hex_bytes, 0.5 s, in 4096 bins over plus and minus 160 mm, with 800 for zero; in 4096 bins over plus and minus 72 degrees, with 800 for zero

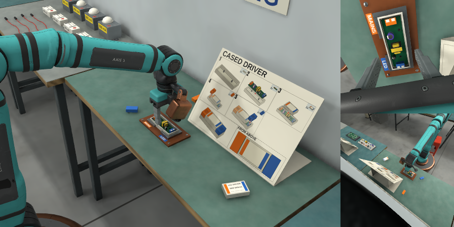R -4 760 1055, 0 100 0, 79 0 62, 66. Camera 823, 1 58 82, 100 -1 0

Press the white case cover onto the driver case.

23C73A7D98027F55B6665
